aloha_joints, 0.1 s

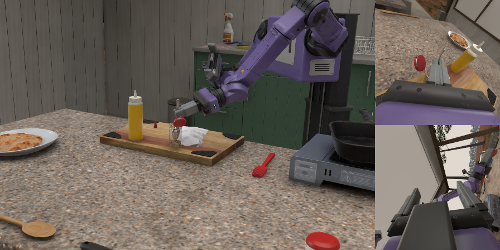R joints 19 34 132 119 31 -17 -74, 460 38 278, 45 77 46, 23 40 -89, 94. L joints 127 38 12 104 -24 48 151, 661 342 141, 94 3 -35, 11 -97 20, 2. Torso joints 705. Camera 991 1612 470, -26 -93 -27, -96 27 2
[2.209, 0.663, 0.202, 1.817, -0.425, 0.845, 2.631, 0.02, 0.332, 0.590, 2.296, 2.082, 0.549, -0.294, -1.298, 1.00, 0.705]

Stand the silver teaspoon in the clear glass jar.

[2.152, 0.690, 0.241, 1.795, -0.449, 0.861, 2.606, 0.00, 0.332, 0.590, 2.296, 2.083, 0.549, -0.294, -1.298, 1.00, 0.705]
